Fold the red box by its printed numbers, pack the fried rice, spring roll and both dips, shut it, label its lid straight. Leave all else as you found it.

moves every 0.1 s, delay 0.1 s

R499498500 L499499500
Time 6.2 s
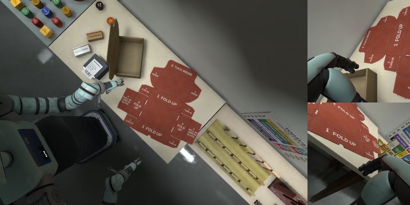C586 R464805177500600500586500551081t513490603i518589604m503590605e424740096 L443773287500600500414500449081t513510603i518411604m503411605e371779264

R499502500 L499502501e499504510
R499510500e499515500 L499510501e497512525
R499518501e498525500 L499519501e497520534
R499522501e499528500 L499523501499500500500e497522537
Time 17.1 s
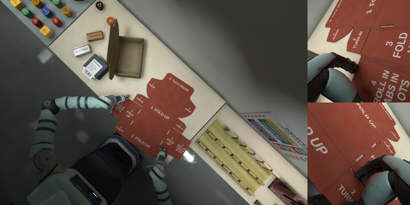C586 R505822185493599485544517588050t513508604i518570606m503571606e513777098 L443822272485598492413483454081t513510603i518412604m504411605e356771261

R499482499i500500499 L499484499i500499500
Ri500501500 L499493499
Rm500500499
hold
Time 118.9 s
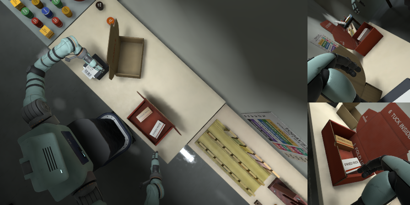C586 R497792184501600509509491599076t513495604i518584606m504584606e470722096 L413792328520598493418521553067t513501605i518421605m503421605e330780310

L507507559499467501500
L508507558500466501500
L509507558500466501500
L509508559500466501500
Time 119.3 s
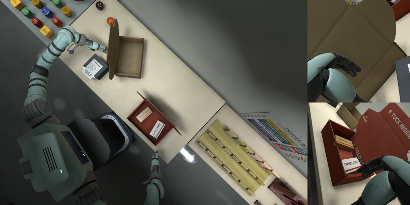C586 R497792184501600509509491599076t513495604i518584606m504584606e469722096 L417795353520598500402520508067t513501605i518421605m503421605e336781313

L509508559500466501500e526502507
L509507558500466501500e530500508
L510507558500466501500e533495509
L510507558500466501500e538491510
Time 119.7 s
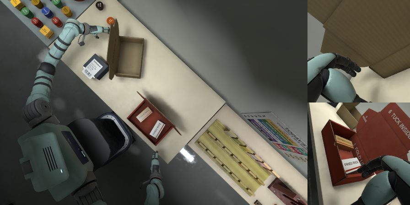C586 R497792184501600509509491599076t513495604i518584606m504584606e469722096 L422799379516598507410518459067t513501605i518421605m503421605e349779317

L509509557500466501500
L508514554501468501500
L506525539501477502500
L503535520501487501500
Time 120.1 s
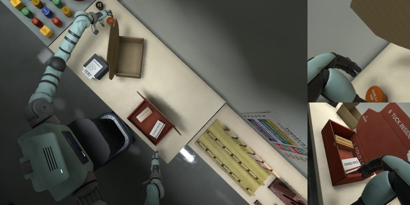C586 R497792184501600509509491599076t513495604i518584606m504584606e469723096 L426804403511599511438515423068t513501605i518421605m503421605e368772321

L499525508502494501500
hold
hold
hold
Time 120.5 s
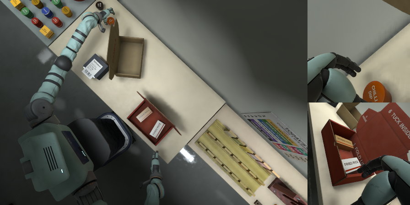C586 R497792184501600509509491599076t513495604i518584606m504584606e469723095 L427813407509599513444515419068t513501605i518421605m503421605e371772320

hold
hold
L499506499t500496500i500505500m500505500
L498514498
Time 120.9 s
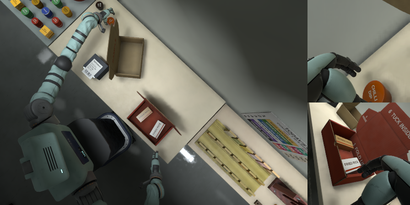C586 R497792184501600509509491599076t513495604i518584606m504584606e469723096 L427814407509599513444516419067t513501605i518421605m503421605e371773320

L498520498t500496500i500505500m500505500
L499522498t500496500i500505500m500505500
L499514499t500496500i500505500m500505500
L499503499t500496500i500505500m500505500
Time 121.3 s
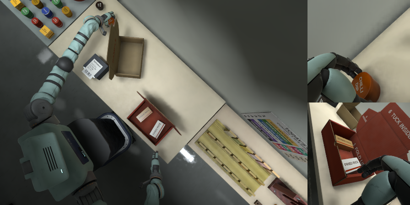C586 R497792184501600509509491599076t513495604i518584606m504584606e469723096 L426823407508599513444515419054t513495605i518429605m503428605e373774319

Lt500496500i500505500m500505500
Lt500496500i500505500m500505500
Lt500496500i500505500m500505500
Lt499500500i500505500m500505500
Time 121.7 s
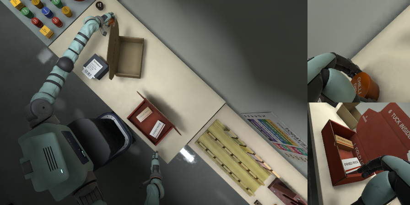C586 R497792184501600509509491599076t513495604i518584606m504584606e469723095 L426823406508599513444516419046t513492605i518434605m503433606e373774319

Lt500499500i500501500m500501500
Lt500494500i500502500
Lt501488499i500504499m500501499
Lt501487499i500506499m500503499
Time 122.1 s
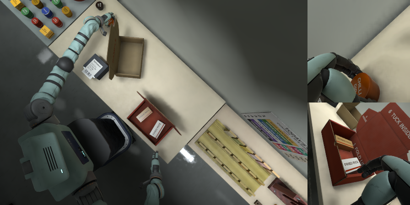C586 R497792184501600509509491599076t513495604i518584606m504584606e469723096 L426823407508599513444516419044t513491605i518435605m503434606e373774319

Lt500489499m500504499
Lt500489499i499508499m500506499
hold
hold
hold
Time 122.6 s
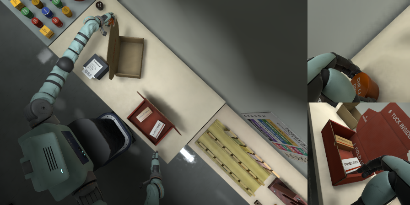C586 R497792184501600509509491599076t513495604i518584606m504584606e469723096 L426823407508599513444516419042t513490605i517436605m503435605e373774319

L499480499
L499461497
L497449491500503500500
L493446482499508500500
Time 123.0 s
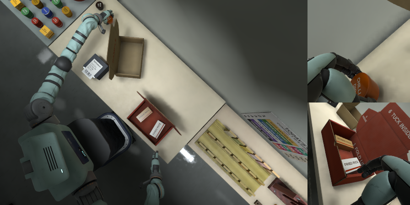C586 R497792184501600509509491599076t513495604i518584606m504584606e469723095 L426809405509599513443516420042t513490605i517437605m503435605e368774320

L487462464499516501500
L481480448499523502500
L478489440498527502500
L478492439497528503500
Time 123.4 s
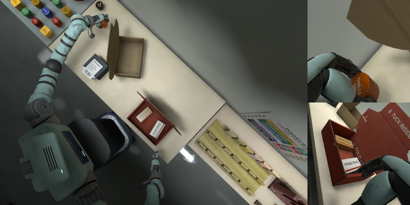C586 R497792184501600509509491599076t513495604i518584606m504584606e469723095 L419798385510599510421514440042t513490605i517437605m503435605e349780317

L479493439497528503500
L480493439497528502500
L479493439497528502500
L480493438497528502500
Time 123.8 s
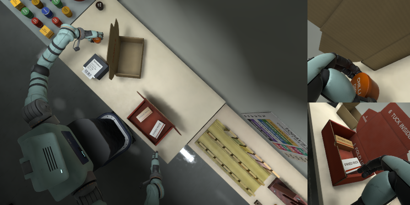C586 R497792184501600509509491599076t513495604i518584606m504584606e469722096 L410795358508600504403509477042t513490605i517437605m503435605e331780311

L484494437497528501500e474498487
L490496437497528500500e482501488
L499499437496528497500e489504490
L506500437495527495500e496508492
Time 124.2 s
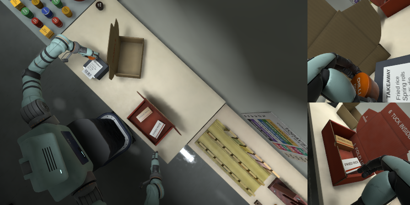C586 R497792184501600509509491599076t513495604i518584606m504584606e470722096 L406794331509600498402509518042t513490605i517437605m503435605e321781305

L513502438494526494500e505512493
L517504440494526493500e512515494
L519504440494526492500e516517494
L520503440494524491500e520519495
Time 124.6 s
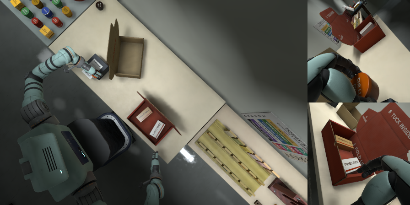C586 R497792184501600509509491599076t513495604i518584606m504584606e470722096 L412796304516598487417520552042t513490605i517437605m503435605e325787302

L522503441494522492500e525520494
L526503443495517493500e531521493
L534502447496507495500e536523490
L541502452498496498500e541525486
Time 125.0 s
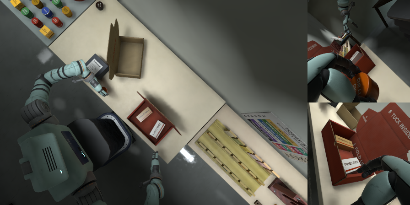C586 R497792184501600509509491599076t513495604i518584606m504584606e469722096 L424798279520595477434531568042t513490605i517437605m503435605e338796299

L548500459499484501500e545524481
L553498465500474502500e550522476
L556498468501470503500e555519471
L556498469501468503500e559516465
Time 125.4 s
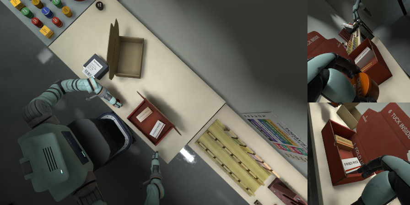C586 R497792184501600509509491599076t513495604i518584606m504584606e470722096 L447799263522596484414527543042t513490605i517437605m503435605e359805289

L556497470501467503500e561508464
L556497471501468504500e563495477
L557497471502468504500e566482487
L556498471502468504500e568474487
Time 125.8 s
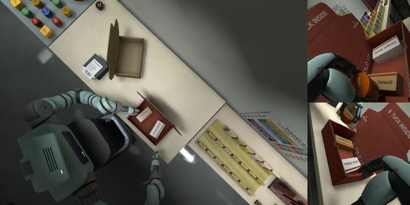C586 R497792184501600509509491599076t513495604i518584606m504584606e469722096 L468798252520598495402520504042t513490605i517437605m503435605e380806280

L556498471502468503500e568466482
L552497473502470503500e563462477
L532497483501481501500e539473483
L510497494
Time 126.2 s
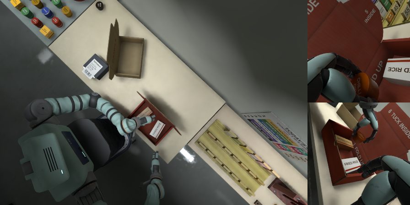C586 R498793184501600509509491599076t513495604i518584606m504584606e469722096 L492798241513599506410515460042t513490605i517437605m503435605e411790270

hold
hold
hold
hold
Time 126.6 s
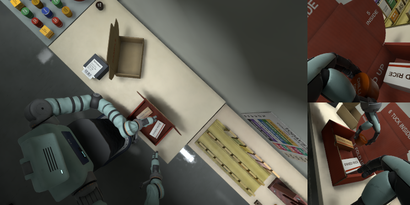C586 R497792184501600509509491599076t513495604i518584606m504584606e469722096 L492798241514599506410516459042t513490605i517437605m503435605e411790270

hold
L499499500
hold
hold
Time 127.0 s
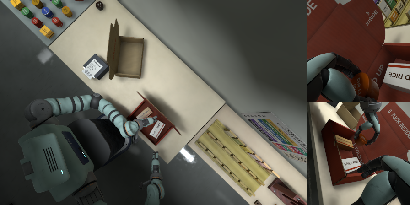C586 R497792184501600509509491599076t513495604i518584606m504584606e469722096 L492798240514599506410516459042t513490605i517437605m503435605e411790270

hold
Lt499488499
L501506502
L506520504
L506530504
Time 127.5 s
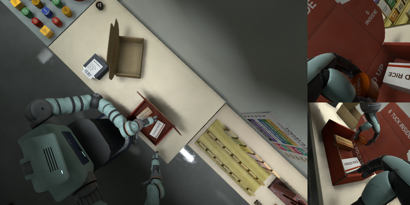C586 R497792184501600509509491599076t513495604i518584606m504584606e469722096 L493801241514599506410516459042t512490605i517437605m503435605e411790272

L502533503
L499532501e495502506
L499529500
L499523500
